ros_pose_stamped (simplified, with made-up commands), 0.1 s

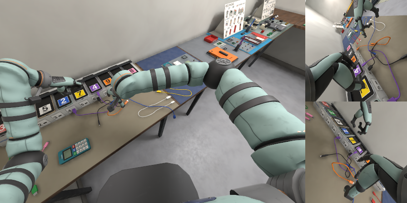R 471 103 899, 0 1 -100, 77 63 0, 55, tips 13 1 99, 17 98 99, 3 39 98. L 534 294 925, 15 10 -98, -56 83 0, 12, tips 14 -22 90, 14 -57 92, 5 -36 62. Base. Head -9 46. Camera 154 -11 1328, 57 -10 -82, -15 -99 2
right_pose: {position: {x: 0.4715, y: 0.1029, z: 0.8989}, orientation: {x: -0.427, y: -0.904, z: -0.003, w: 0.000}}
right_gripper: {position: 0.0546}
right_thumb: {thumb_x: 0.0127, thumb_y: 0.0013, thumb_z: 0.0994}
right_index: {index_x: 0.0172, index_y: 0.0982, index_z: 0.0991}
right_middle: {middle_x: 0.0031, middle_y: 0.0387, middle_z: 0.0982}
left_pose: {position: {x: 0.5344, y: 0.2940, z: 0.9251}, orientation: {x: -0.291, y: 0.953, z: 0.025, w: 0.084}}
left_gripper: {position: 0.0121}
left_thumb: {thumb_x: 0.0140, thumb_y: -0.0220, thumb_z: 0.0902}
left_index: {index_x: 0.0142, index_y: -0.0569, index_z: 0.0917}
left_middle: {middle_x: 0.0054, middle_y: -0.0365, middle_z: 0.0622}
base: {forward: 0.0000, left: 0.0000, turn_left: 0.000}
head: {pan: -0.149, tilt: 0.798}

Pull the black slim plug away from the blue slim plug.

right_pose: {position: {x: 0.4706, y: 0.1140, z: 0.8951}, orientation: {x: -0.380, y: -0.925, z: 0.001, w: -0.005}}
right_gripper: {position: 0.0271}
right_thumb: {thumb_x: 0.0132, thumb_y: 0.0147, thumb_z: 0.0901}
right_index: {index_x: 0.0130, index_y: 0.0688, index_z: 0.0909}
right_middle: {middle_x: 0.0053, middle_y: 0.0369, middle_z: 0.0621}
left_pose: {position: {x: 0.5343, y: 0.2941, z: 0.9251}, orientation: {x: -0.291, y: 0.953, z: 0.025, w: 0.084}}
left_gripper: {position: 0.0118}
left_thumb: {thumb_x: 0.0139, thumb_y: -0.0218, thumb_z: 0.0903}
left_index: {index_x: 0.0138, index_y: -0.0570, index_z: 0.0917}
left_middle: {middle_x: 0.0054, middle_y: -0.0367, middle_z: 0.0622}
